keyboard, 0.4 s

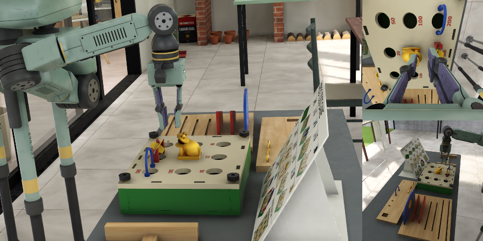R -57 425 1411, 0 100 0, -98 0 18, 22. Base. Camera 611, -2 29 96, 100 7 0

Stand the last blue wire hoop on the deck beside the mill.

> d73 f10 w54
